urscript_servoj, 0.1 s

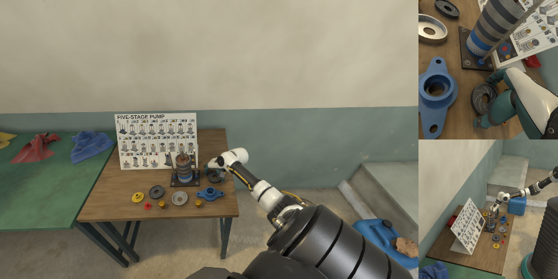R joints 7 36 77 52 -53 -29, 457 -456 16, 0 0 -100, 97 26 0, 84, tips 15 -3 124, 24 97 125, 6 96 125, -10 41 58, -22 40 53. Torso joints 444. Base. Head -42 41. Camera 54 -62 756, 57 -50 -65, -67 -75 0
servoj([0.1259, 0.6281, 1.3358, 0.9128, -0.9176, -0.5048])
rq_move(31)
set_thumb([0.015, -0.003, 0.124])
set_index([0.024, 0.097, 0.125])
set_middle([0.006, 0.096, 0.125])
set_ring([-0.010, 0.041, 0.058])
set_little([-0.022, 0.040, 0.053])
set_torso([0.444])
set_base([0.000, 0.000, 0.0000])
set_head([-0.7276, 0.7088])

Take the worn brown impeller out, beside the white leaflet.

servoj([0.1235, 0.6315, 1.3420, 0.9134, -0.9197, -0.5001])
rq_move(30)
set_thumb([0.015, -0.004, 0.124])
set_middle([0.006, 0.097, 0.125])
set_ring([-0.010, 0.041, 0.062])
set_little([-0.021, 0.039, 0.057])
set_base([0.000, 0.000, 0.0001])
